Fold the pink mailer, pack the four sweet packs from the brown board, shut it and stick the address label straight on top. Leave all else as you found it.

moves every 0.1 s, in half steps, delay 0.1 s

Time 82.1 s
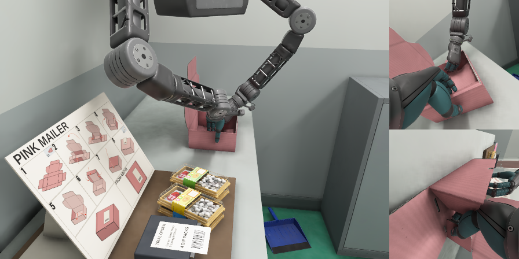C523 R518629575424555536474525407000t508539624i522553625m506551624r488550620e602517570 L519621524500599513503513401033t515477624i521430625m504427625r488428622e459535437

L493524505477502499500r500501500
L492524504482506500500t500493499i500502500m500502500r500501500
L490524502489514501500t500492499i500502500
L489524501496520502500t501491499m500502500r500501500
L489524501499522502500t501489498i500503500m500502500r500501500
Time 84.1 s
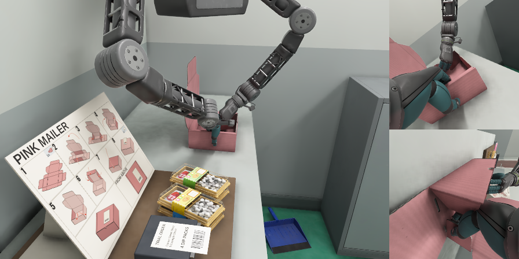C523 R518629575425555536474525407000t508539624i522553625m506551624r488550620e602517570 L517627521504598518485519403012t517463621i521436624m504435624r488435621e453535437

Lt497485494i499518494m500507497r500504499
Lt498484494m500507498r500504499
hold
Lt498482493i499517494m500507498r500504499
L492506494502500501500t498481492i499518493
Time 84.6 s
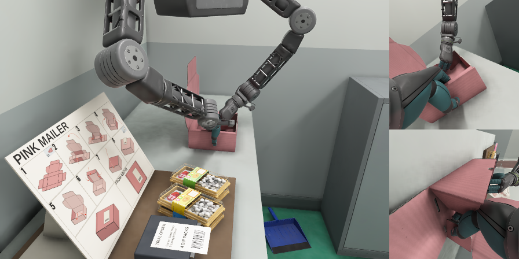C523 R518629575424555536474525407000t508539624i522553625m506551624r488550620e602517570 L517627521504598518485518403008t517461621i521439624m504438623r488437621e453535437

L492506494504500501500t499480492i500519493m501508497
L492504494507500501500t499479491i500519493m501508497r500504499
L494502495508500499500t500479491i500519492
L497502495508500499500t499478490i499521492m500509497r501504499
L494502495508500499500t500476489i499522491m500510496r501505499
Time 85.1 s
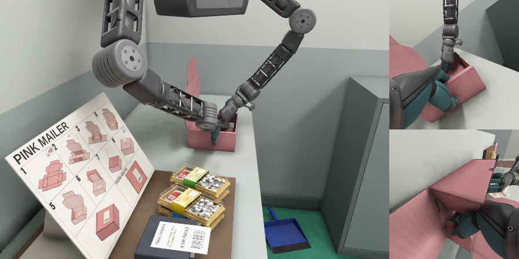C523 R518629575425555536474525407000t509539624i522553625m506551624r488550620e602517570 L517627520505597524485525404004t517459621i524441624m505440623r488439621e451535438

L497502495508500499500
Lt498474487i494521490r500505498
Li498523489m500510495r500506498
hold
hold
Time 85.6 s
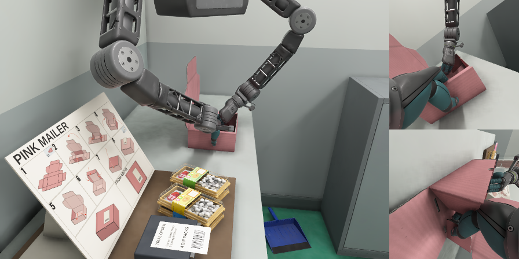C523 R518629575425555536473525407000t509539624i522553625m506551624r488550620e602517570 L517627520505596528485528405003t515459622i517441625m504440624r487439621e450536438

Rt506525490i498487494m499496497 L494508498490500502500
Rt501502500i500499500m500499500 L493514499480500504500
Rt500498500i500502500m500502500r500502500 L493520499476500506500
Rt501496500i500504500m501504500r500504500 L491526498478500505500t501476488i502524489r501506498
Rt502492499i500509500m501510500r500509501 L491526498486500504500t505471484i502521491m501508497r501504499
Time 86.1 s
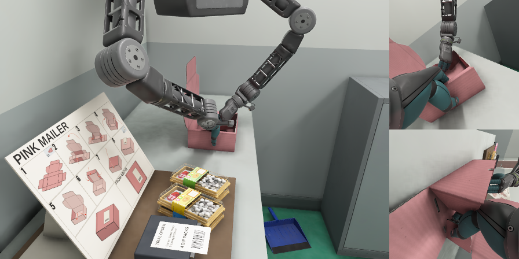C523 R518629575424555536474525407004t508535625i522556626m506553624r488551619e601517570 L517627520504599514484515402003t515459622i518441625m504441623r488440621e455534437

Rt505490499i500512499m500511501r500510501 L491526495492500504500
Rt506491499i500507500m499508501r499510502
Rt506494499m498504501r499507501
Rt505497500
Rt504500500i499499500m499501501r500502500
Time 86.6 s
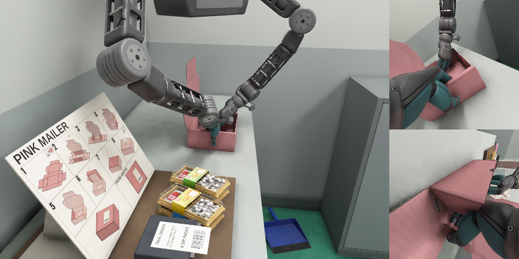C523 R518629575424554536474525407025t516525623i522565625m504564625r487564621e602517570 L516627521503599512484512402003t518459622i526442625m505441623r488440621e455534437

Rt502501500
Rt501502500
Rt500503500
R497514500501500514500t499503501
hold
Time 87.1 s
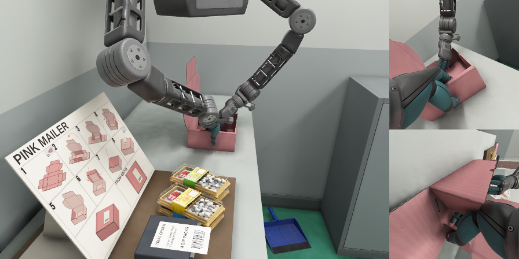C523 R518629575424555536474525407023t518527624i521565625m504564626r488565621e602517570 L516627521503599512484512402003t518459622i526442625m505441623r488440621e455534437

Rt498502501
Rt498502500
R497512503500498513500t498502500
R498510506489498504500
R499508510480496496500
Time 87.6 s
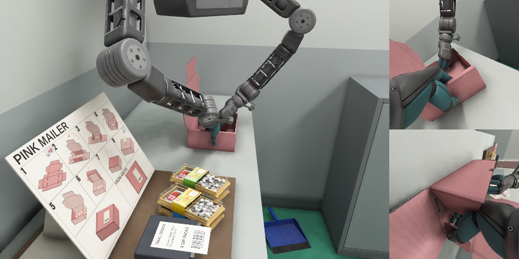C523 R518630575425558533475522406021t515529625i521565625m504564626r488565621e602517573 L516627521503599512484512402003t518459621i526442625m505441623r488440621e455535437

R500504513477494491500
R501498514476494488500
R500494513473496485500
R500492513473494482500
R502486513476494479500
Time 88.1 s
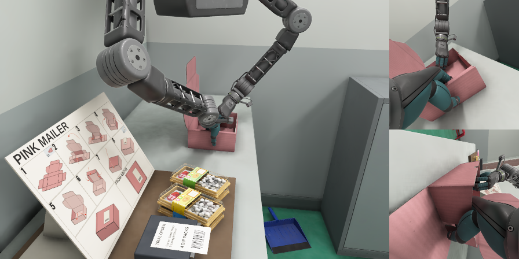C523 R518630578433573516481504402020t515530625i521565625m504564626r488565621e602517595 L516627521503599512484512402003t518459621i526442625m505441623r488440621e455535437

R507472511480494478500t500499500
R510442503485494477500e499454594
R514416499489494475500e496430607
R517406496492494475500e484420615
R520418507492498475500
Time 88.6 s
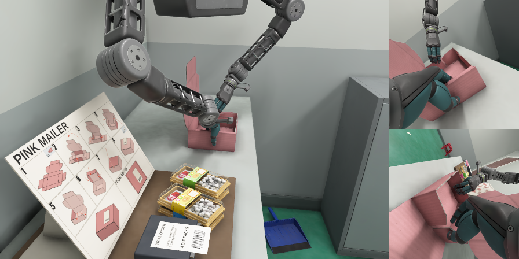C523 R522614579450587503485495401021t515529625i521565625m504564626r488565621e600503622 L516627521503599512484512402003t518459621i526442625m505441623r488440621e455535437

R544456529491506479500
R564488552489514482500
R574504561487520484500e488442539
R573506562490520484500e475450545
R569510561492518485500
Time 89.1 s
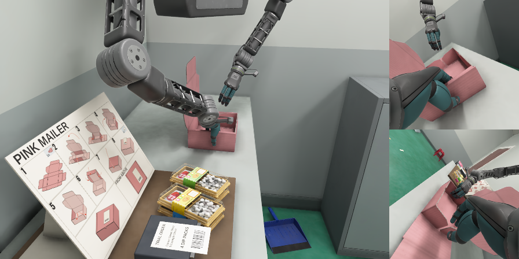C523 R538608591466594499473489404021t515529625i521565625m504564626r488565621e595487638 L516627521503599512484512402003t518459621i526442625m505441623r488440621e455535437

R568516555490518487500
R572528551490520487500e486494514
R575538545489520488500e504512493
R576542541489520488500e511524483
R577544539488520487500e510532482
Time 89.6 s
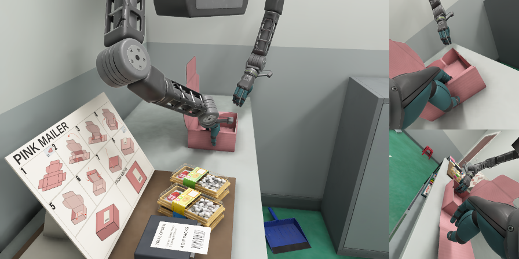C523 R557616604477597495455484412021t515529625i521565625m504564626r488565621e592486640 L516627521503599512484512402003t518459621i526442625m505441623r488440621e455535437

R578544540488520487500e511538478
R576544543489518488500
R578544540488518487500
R572542535489518488500
R546526523494512492500
